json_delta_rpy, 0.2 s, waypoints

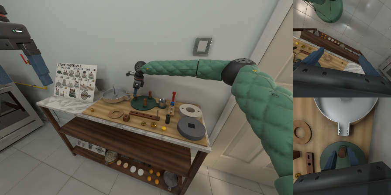R 812 141 81, -1 25 -97, 100 0 -1, 34. L 376 346 354, 0 0 -100, 0 100 0, 110. Camera 150 10 447, 86 5 -51, 6 -100 0

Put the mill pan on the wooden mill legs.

{"right": {"position": {"x": 1.2, "y": 4.6, "z": 23.2}, "rotation": {"roll": 0.2, "pitch": -0.2, "yaw": -0.2}}, "left": {"position": {"x": 0.0, "y": 0.1, "z": -0.1}, "rotation": {"roll": 0.0, "pitch": -0.1, "yaw": 0.0}}}
